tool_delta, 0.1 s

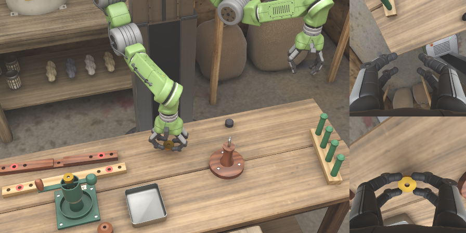R -20 1172 983, 0 100 0, 99 0 -17, 16, tips 19 -17 129, 18 15 130, -18 18 130, -18 -20 131. L 456 1017 1215, 0 100 -7, -99 1 14, 44, tips 18 30 147, 18 -30 146, -18 -30 146, -18 30 146. Base. Camera 2003, 0 72 69, 100 0 0

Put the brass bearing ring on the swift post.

R500539463500500485485t500502499i500494497m500493497r500509495 L500500500500500500501i500500500m500500500r500500500 B500500500
